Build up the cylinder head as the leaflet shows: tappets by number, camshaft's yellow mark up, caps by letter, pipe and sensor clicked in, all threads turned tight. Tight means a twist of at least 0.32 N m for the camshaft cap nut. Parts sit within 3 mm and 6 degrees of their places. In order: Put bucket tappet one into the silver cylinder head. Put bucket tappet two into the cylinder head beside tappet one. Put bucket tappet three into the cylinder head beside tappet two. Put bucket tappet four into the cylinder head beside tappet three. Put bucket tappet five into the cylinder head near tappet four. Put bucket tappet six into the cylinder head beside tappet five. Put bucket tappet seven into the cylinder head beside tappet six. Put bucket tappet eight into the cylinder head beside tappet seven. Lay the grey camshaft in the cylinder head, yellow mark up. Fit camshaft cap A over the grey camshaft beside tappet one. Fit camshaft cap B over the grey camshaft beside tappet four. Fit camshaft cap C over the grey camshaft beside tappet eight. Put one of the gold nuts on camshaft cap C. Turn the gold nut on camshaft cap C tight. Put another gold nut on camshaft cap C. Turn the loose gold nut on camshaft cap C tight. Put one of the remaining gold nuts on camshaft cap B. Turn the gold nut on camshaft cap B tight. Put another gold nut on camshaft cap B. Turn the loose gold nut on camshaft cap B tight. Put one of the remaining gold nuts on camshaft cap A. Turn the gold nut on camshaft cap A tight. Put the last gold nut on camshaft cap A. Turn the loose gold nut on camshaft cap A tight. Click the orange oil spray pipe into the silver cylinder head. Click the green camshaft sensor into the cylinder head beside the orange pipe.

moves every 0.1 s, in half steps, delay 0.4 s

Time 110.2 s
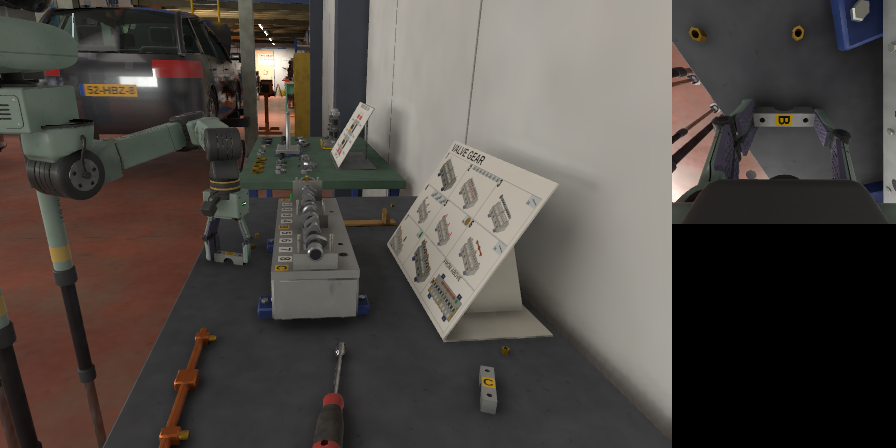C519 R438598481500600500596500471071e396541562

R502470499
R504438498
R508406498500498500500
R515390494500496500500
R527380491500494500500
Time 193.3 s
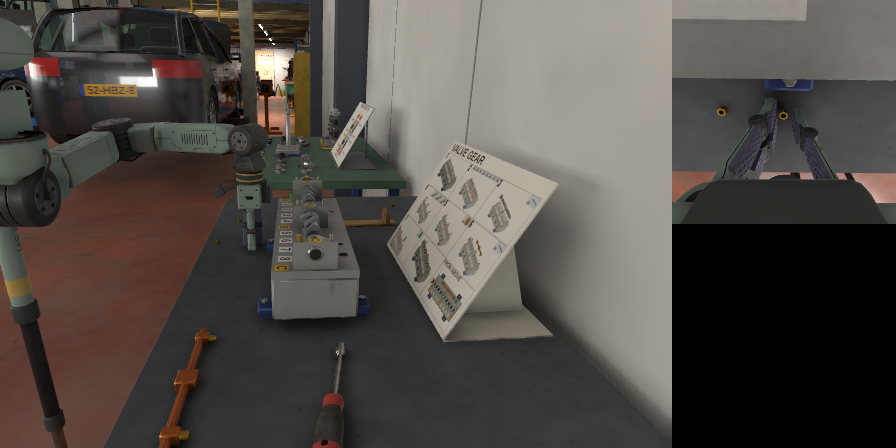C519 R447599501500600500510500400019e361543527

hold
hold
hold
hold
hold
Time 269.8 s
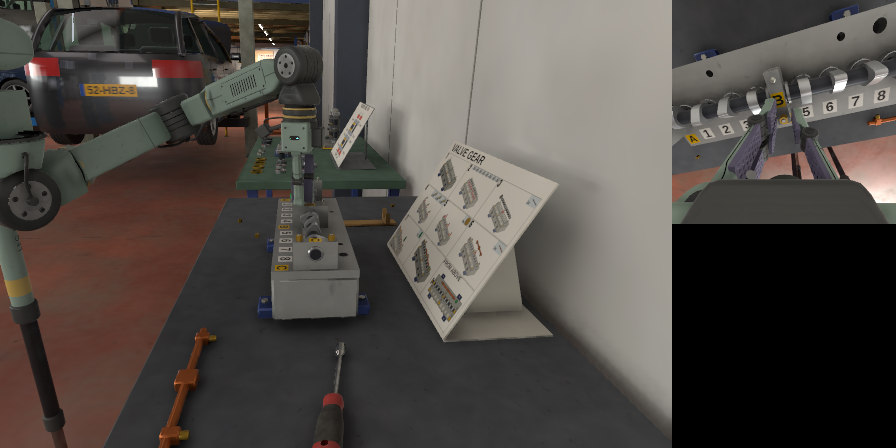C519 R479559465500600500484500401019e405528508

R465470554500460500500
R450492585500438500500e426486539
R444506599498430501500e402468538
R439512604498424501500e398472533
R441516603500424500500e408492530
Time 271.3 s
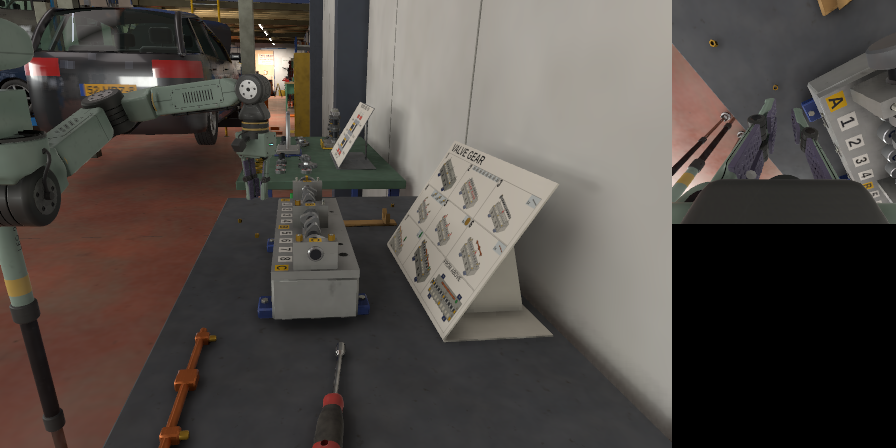C519 R448575518500600500593500463019e360526524

R500508500
hold
hold
R500514500500508500500
R499528498500512500500
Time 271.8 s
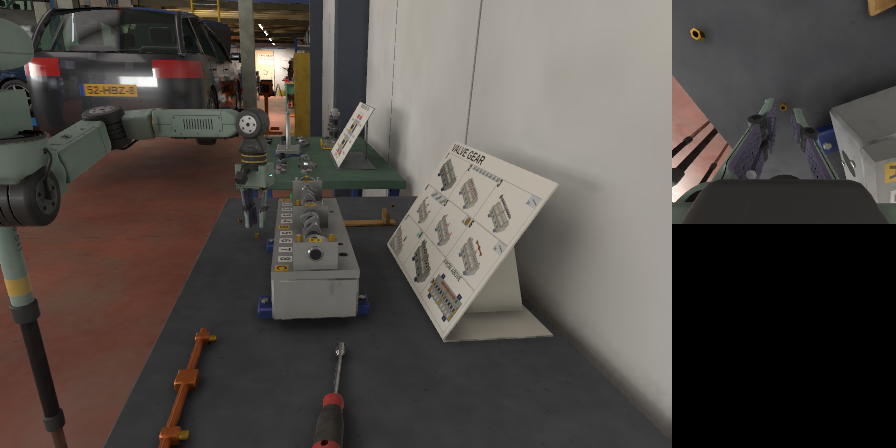C519 R447592521500600500595500470019e356535526

R501534497500508500500
R502528499
R500516500
hold
hold
R500500500500500500481
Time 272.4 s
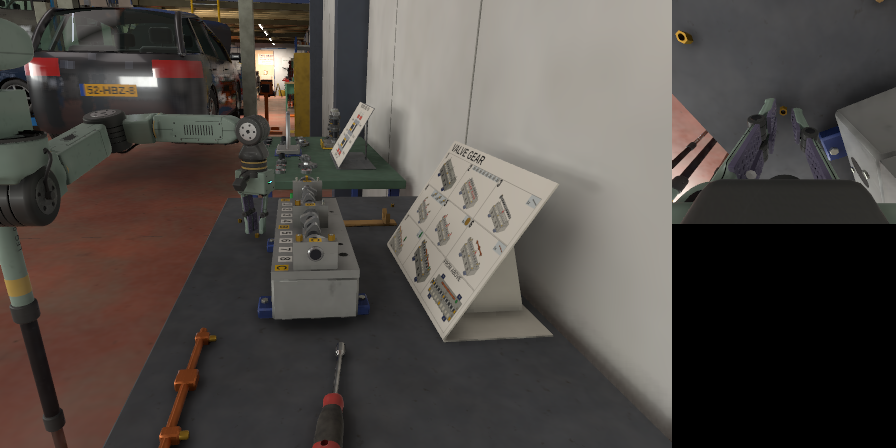C519 R447597521500600500594500465019e356538527

hold
hold
hold
hold
hold
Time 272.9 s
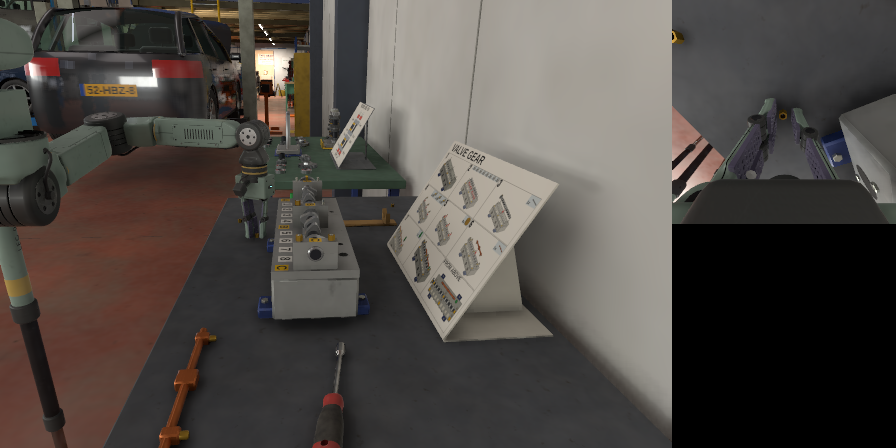C519 R447599521500600500593500465018e356539527

hold
hold
hold
hold
R502470499500498500500
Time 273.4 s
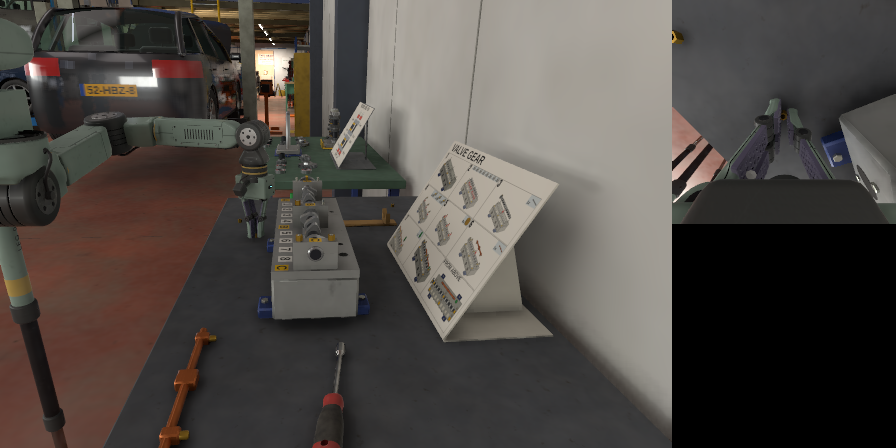C519 R447599521500600500593500465007e356539527

R503438496500492500500
R508410489500476500500
R517392480500456500500
R524396469500436500500
R530414462500420500500
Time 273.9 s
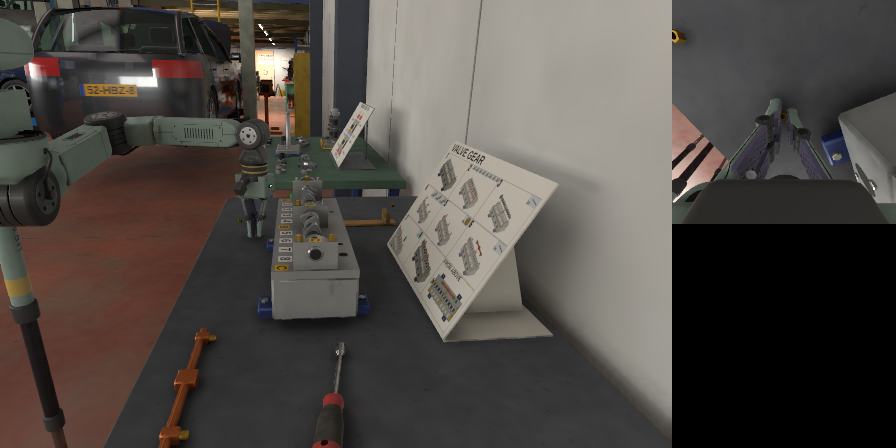C519 R447596521500600500594500465006e356538527

R532432458500412500500
R533450460500412500500e541472483
R533462460499412498500e540490490
R533472460499412498500e538494491
R532476458500410500500e537484485
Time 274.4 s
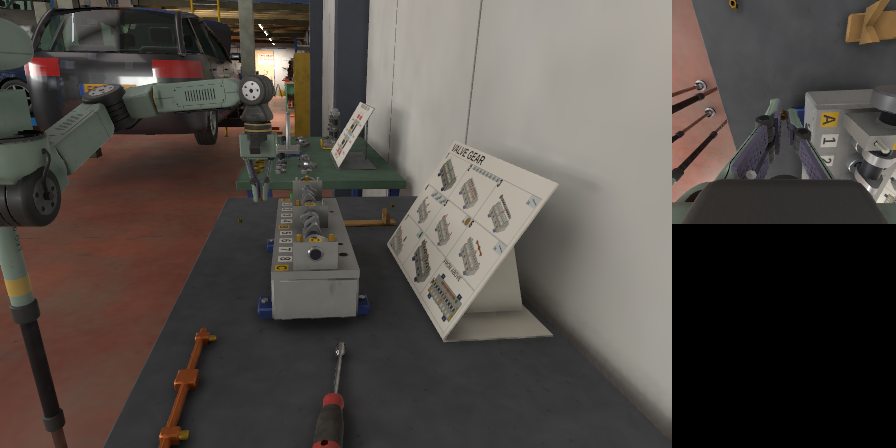C519 R452570514500600500599500513006e363522522

R532480458500410500500e540492486
R531486461500412500500e536492486
R533488460499410498500e538496487
R533490460499410498500e538498487
R533492460499410498500e536492483
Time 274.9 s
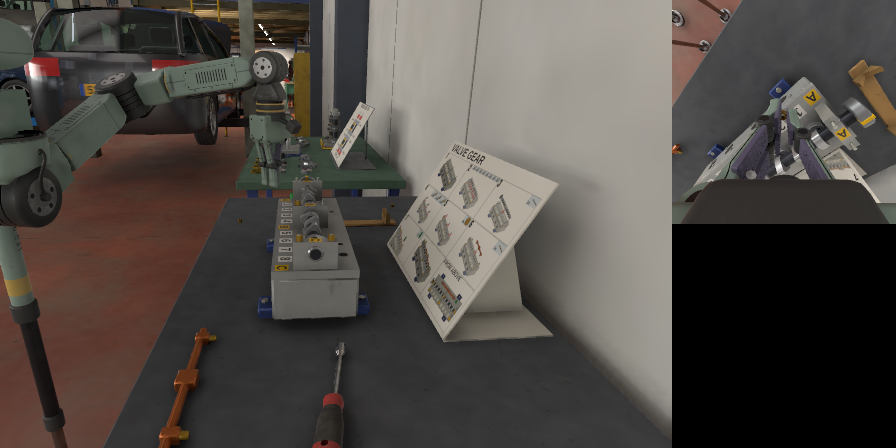C519 R461560503500600500556500583006e374516518

R533492460500410500500e539498484
R531494459500412500500e537494481
R531494461500412500500e538500482
R531492461499412498500e540500481
R533494460499412498500e536496479
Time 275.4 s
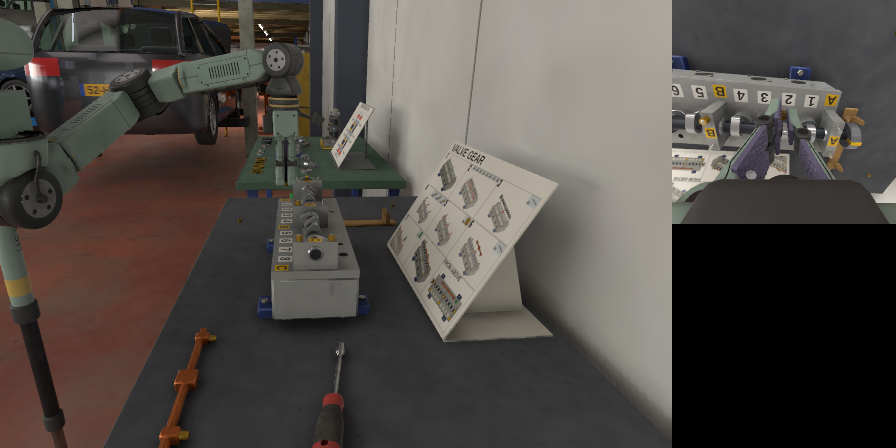C519 R470556492500600500475500597006e384514513

R532494458500410500500e540500477
R532492458500410500500e538494473
R533494460500412500500e538498473
R533494460499410498500e538500473
R530498462499414498500e531494473
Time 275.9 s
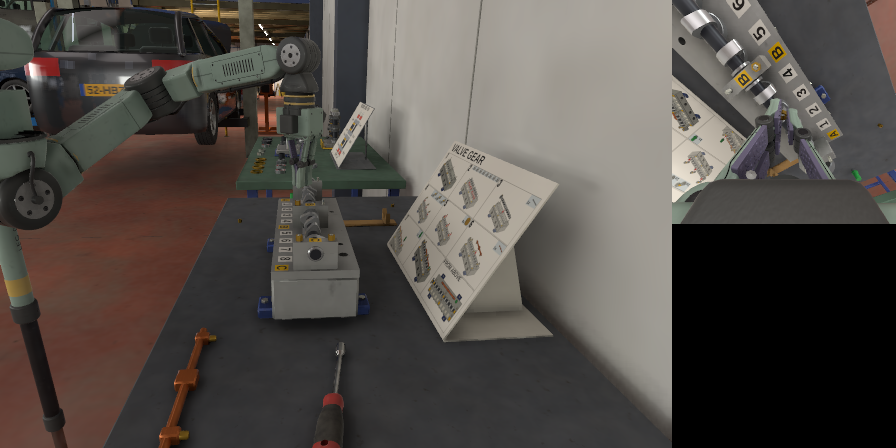C519 R479555481500600500411500546006e395513508

R525508466500426500500e525492475
R519520476500448500500
R510518488499470498500
R503506496
R500498500500500500500
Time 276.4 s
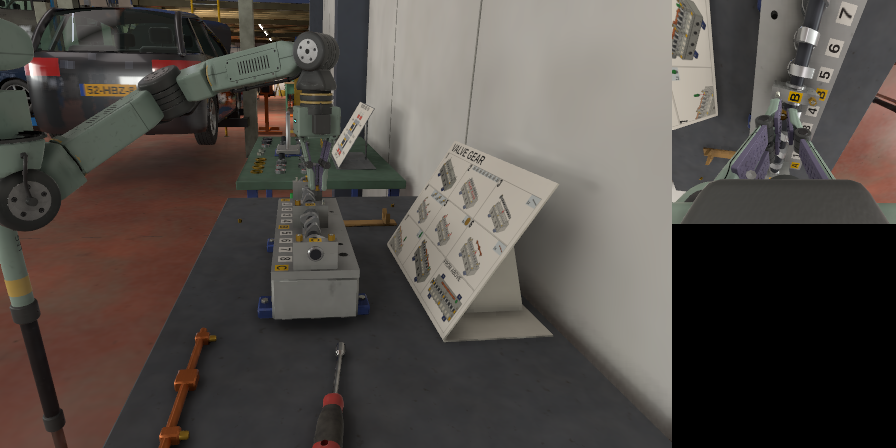C519 R488553469500600500407500464006e405513500

hold
R500502500
R498506501
R498512501
R500514500
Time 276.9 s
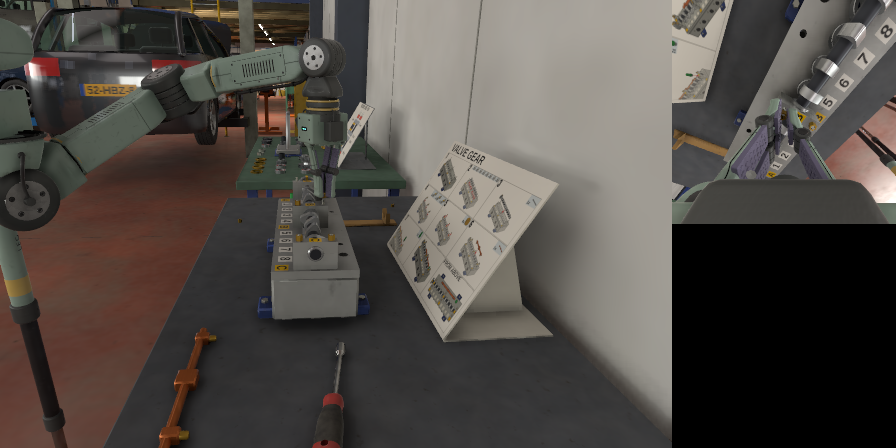C519 R490556466501600500419500442006e408512499

R500514500
hold
R500504500
hold
hold
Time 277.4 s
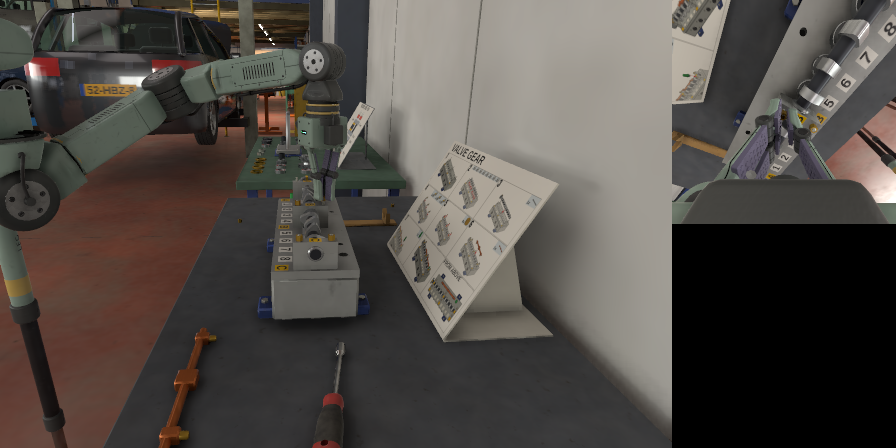C519 R490558466500600500419500442006e407513499

R500504500500548500500
R500504500501596502500
R500504500501612502500
R500504500500616500500
R500504500500614500500
R500504500500616500500
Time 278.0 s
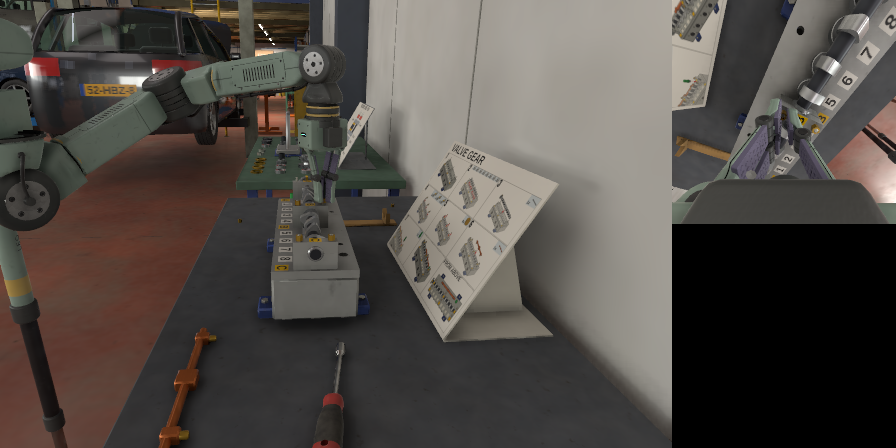C519 R490559466501600500411501455006e408514500

R500502500500618500500
R500502500501616502500
R500502500500616500500
R500502500500616500500
R502502499500618500500
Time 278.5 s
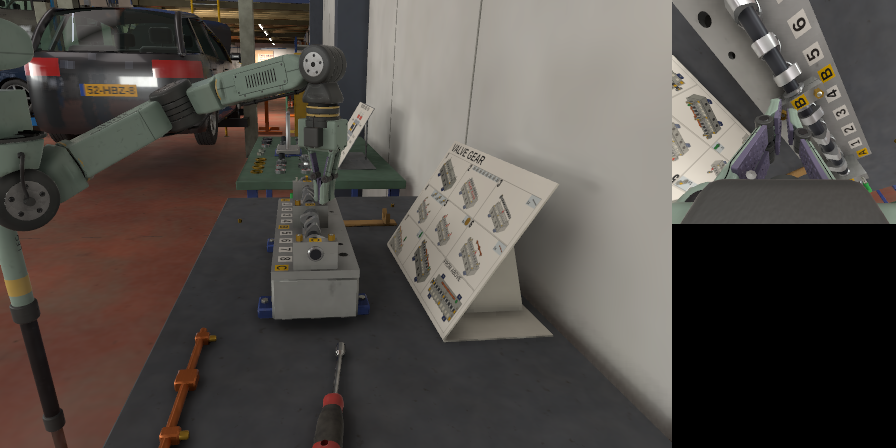C519 R490559467501600500417500556006e410520501

R502502499500616500500e502500499
R501502497500616500500
R499502498500616500500
R499502498501616502500e499496498
R499500498501616502500
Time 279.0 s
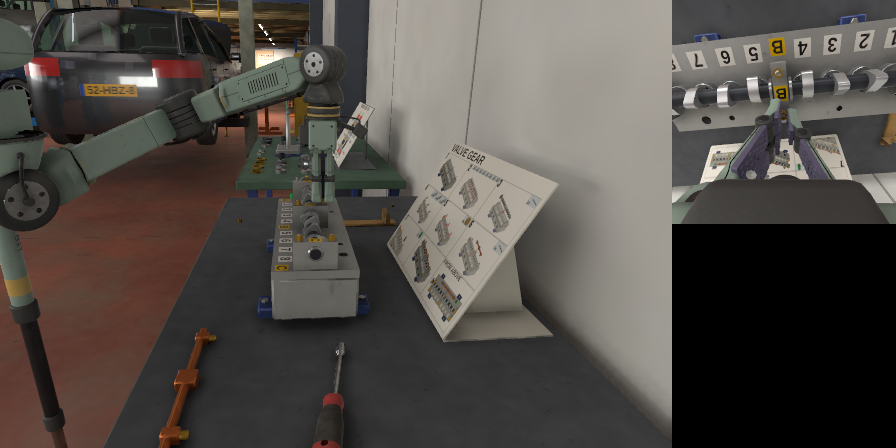C519 R491559467500600500512500599006e412525502

R499500498500616500500
R499500498500614500500e500500500
R499500498500614500500e496486497
R499500498500616500500
R499500498500614500500
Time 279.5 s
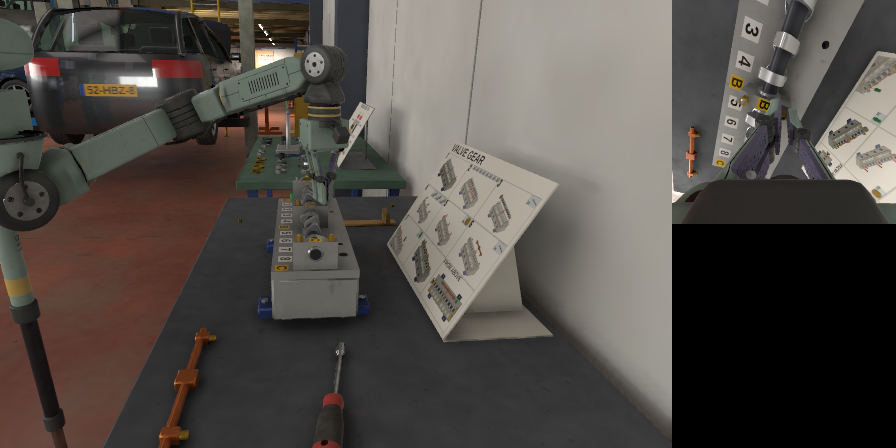C519 R491559467500600500594500535006e412525502

R499500498500616500500e499494498
R497500499502614499500
R497500499502606499500
R498498501501566502500
hold
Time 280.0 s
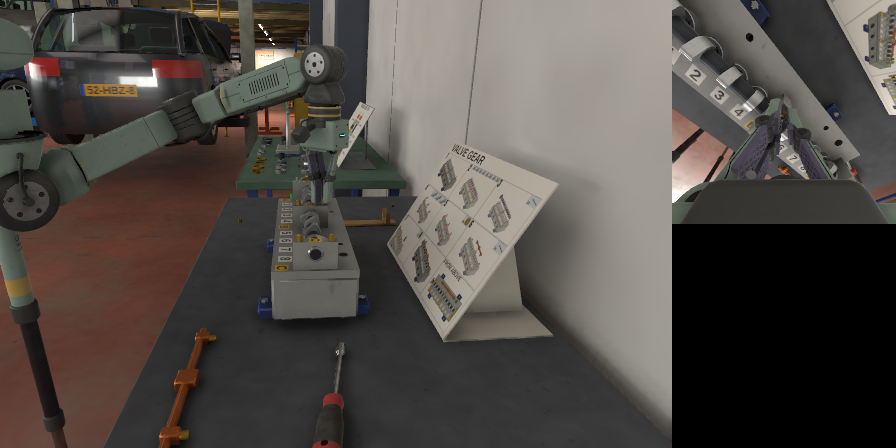C519 R491559466500600500574500433006e413526502

hold
R500498500500500500500
R500498500500500500510
hold
hold
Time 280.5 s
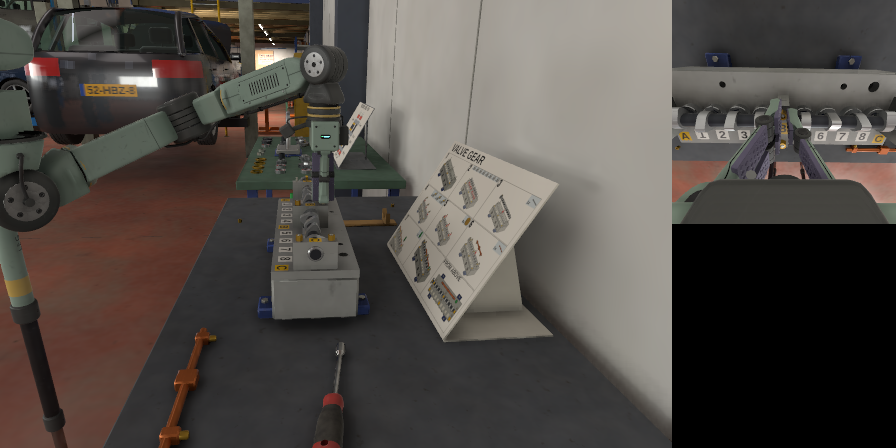C519 R491559466500600500510500401006e413526502

hold
R500502500500492500500
R500502500500452500500
R500500500500408500500
R500498500500390500500
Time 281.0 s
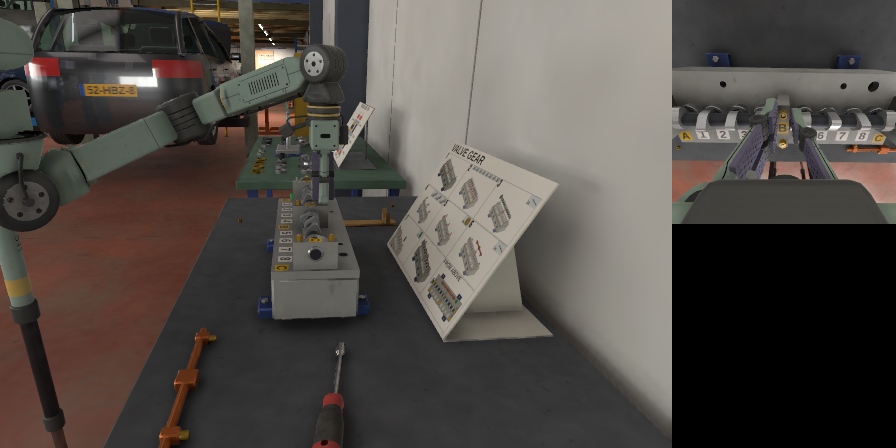C519 R491558466500600500510500401016e413526502

R501500502500386500500
R501500502500384500500e491474496
R500500500500386500500
R501500502499386498500
R501500502499388498500
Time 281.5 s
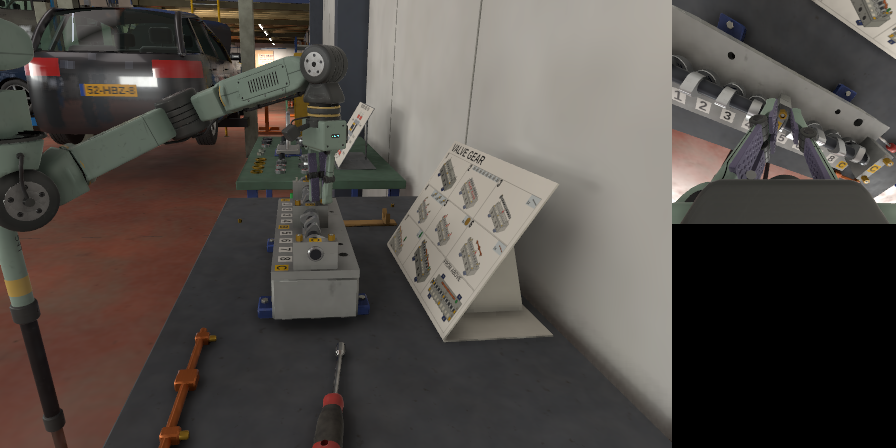C519 R491559466500600500562500422016e412524501

R498500501500386500500
R498498501500386500500
R500498500500386500500e497496499
R500500500500384500500
R500502500499386498500e499506503
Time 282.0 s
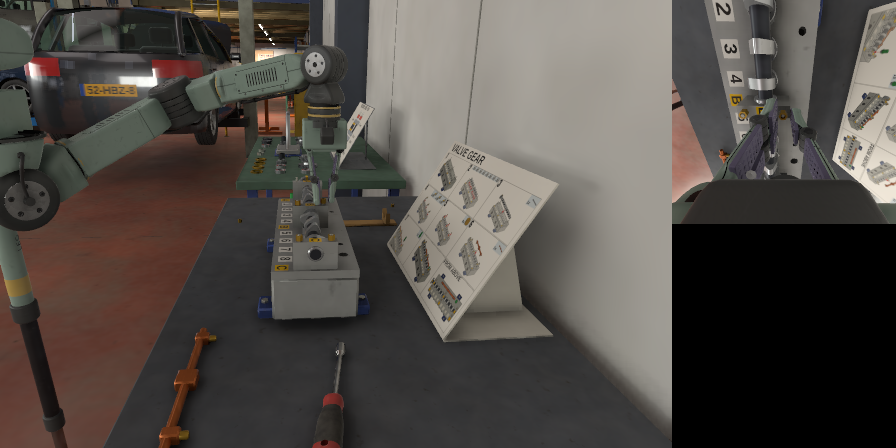C519 R491559466500600500598500520016e409517500

R498500501499388498500
R498500501498388501500e498500501
R498498501500384500500e501502502
R499500498500386500500
R499500498500384500500e501504502
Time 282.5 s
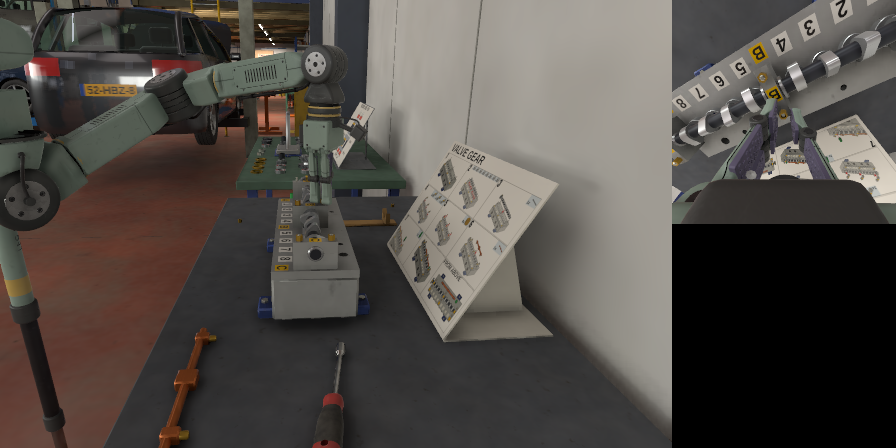C519 R491559466500600500527499596016e408515500

R500500500500384500500
R500502500500384500500e502508504
R499500498500384500500
R499500498500386500500e499496498
R500498500500386500500e500502500
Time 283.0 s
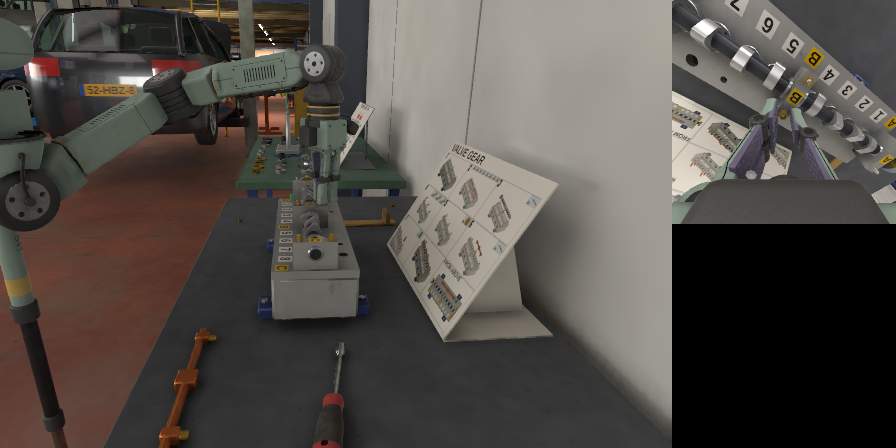C519 R490558466500600500428500570016e408515500

R500500500500392500500
R502500499500436500500
R499500498500476500500
hold
R500500500
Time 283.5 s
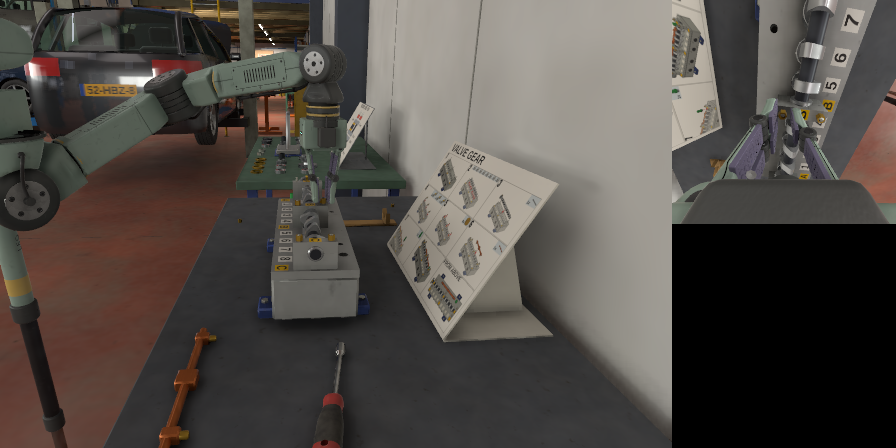C519 R490558466500600500406500467016e408515500

R500500500499502498484
R500500500
hold
hold
hold
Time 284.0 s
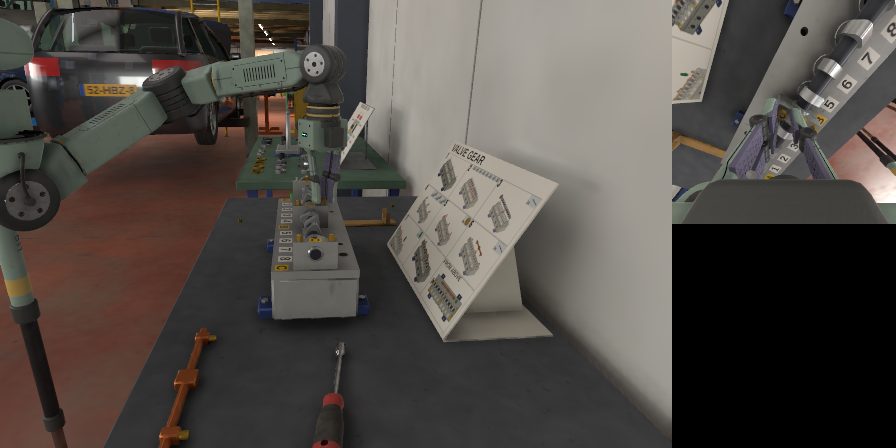C519 R490559466500600500419500441016e408513499

hold
hold
hold
R500498500501508502500
R500498500501548502500
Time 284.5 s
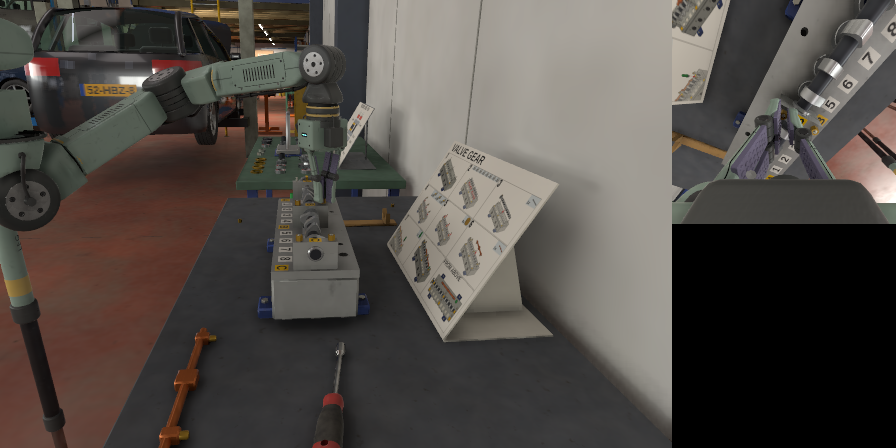C519 R490559466501600500419501442007e407513499

R500498500500592500500e509528509
R500498500500610500500
R500498500500612500500
R500498500500616500500
R500498500500612500500
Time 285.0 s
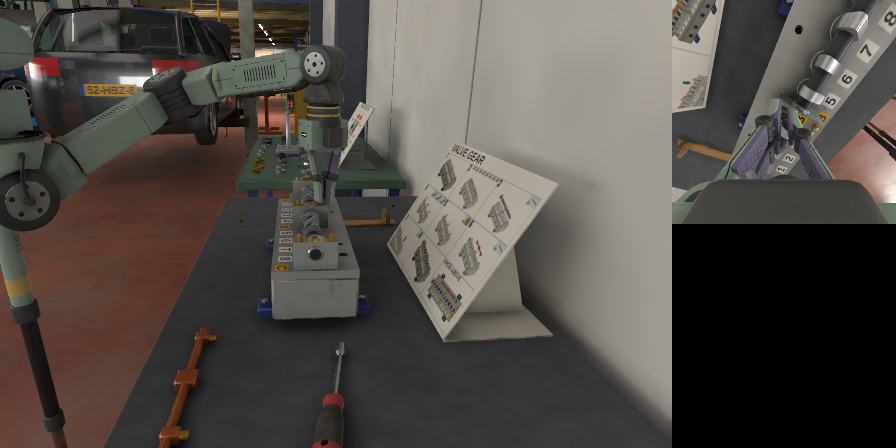C519 R490559466500600500411500455006e408514499

R500498500500614500500
R500498500500614500500
R500498500500616500500
R502498499500616500500
R502498499500614500500e502500499
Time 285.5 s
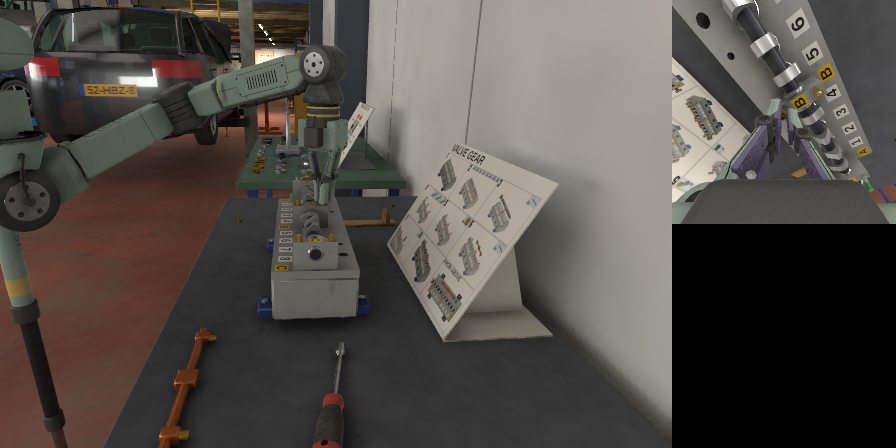C519 R490559467500600500418500557006e411521501

R502498499500616500500
R502500499500616500500
R501500497500614500500e501496497
R501498497500616500500e496486497
R499498498500614500500
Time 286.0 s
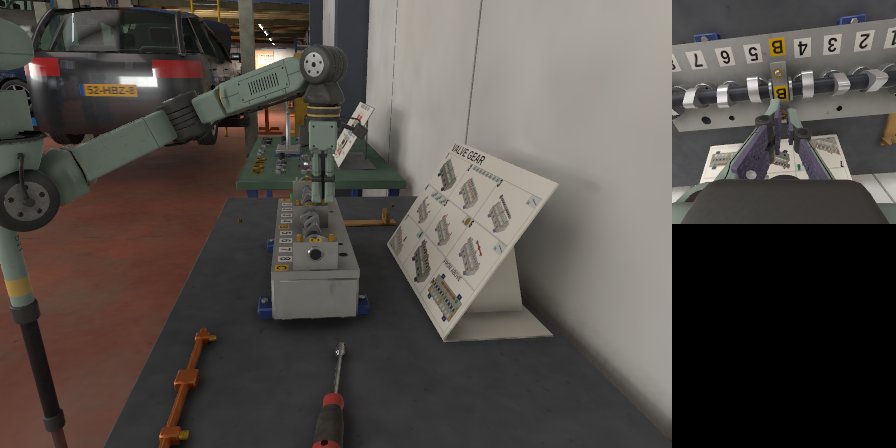C519 R491559467500600500512500599006e412525502

R499498498500612500500
R499498498501616502500e500494496
R499500498500616500500
R499500498500616500500
R499500498500616500500e499494498
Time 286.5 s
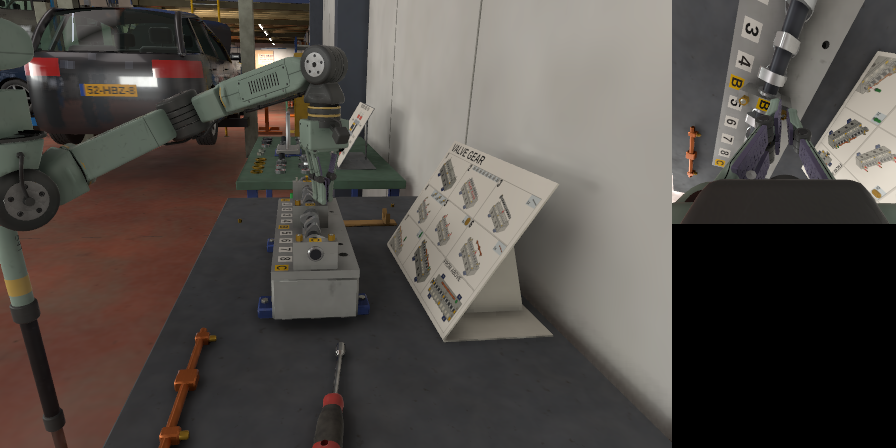C519 R491559467501600500594500535006e412525502

R499500498500616500500e495486498
R497500499502616499500
R497500499502606499500
R499500498500566500500
R500500500500522500500
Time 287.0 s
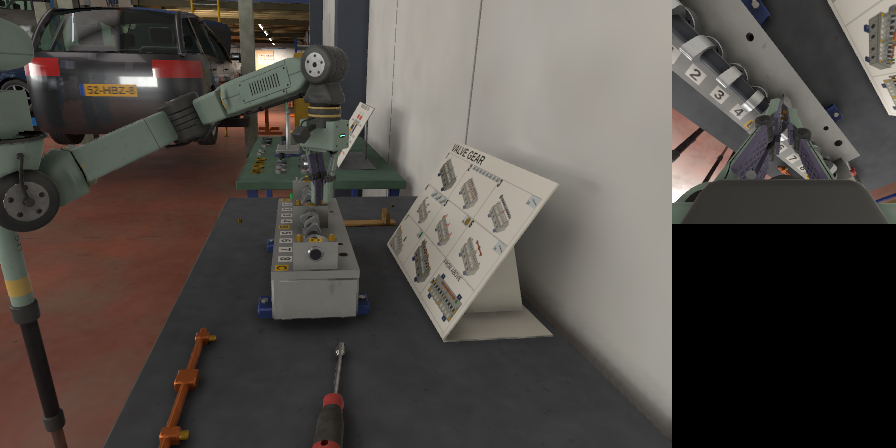C519 R491559466500600500574500433006e412525502

hold
hold
R500500500500500500510
hold
hold
